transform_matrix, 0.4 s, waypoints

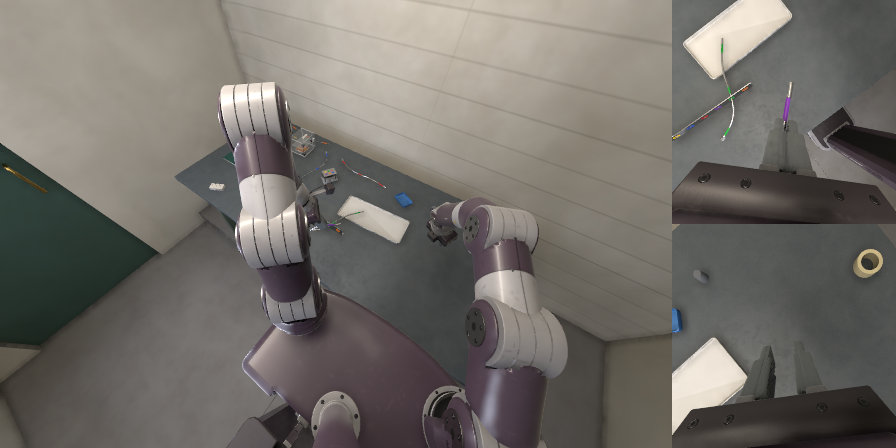R 579 -30 164, 34 -16 -93, -45 -89 0, 26. L 322 329 269, 27 -27 -93, -71 -70 0, 4. Base. Camera 1 44 906, 45 32 -83, 58 -81 0
right matrix: 0.828 -0.446 0.338 0.579 -0.415 -0.895 -0.165 -0.030 0.376 -0.004 -0.927 0.164; gripper: 0.026
left matrix: 0.647 -0.714 0.266 0.322 -0.663 -0.700 -0.266 0.329 0.376 -0.004 -0.927 0.269; gripper: 0.004
base: 0.000 0.000 0.000

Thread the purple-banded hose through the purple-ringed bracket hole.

right matrix: 0.829 -0.447 0.338 0.578 -0.416 -0.895 -0.163 -0.031 0.375 -0.005 -0.927 0.164
left matrix: 0.813 -0.479 0.331 0.316 -0.445 -0.878 -0.178 0.397 0.376 -0.003 -0.927 0.270; gripper: 0.000
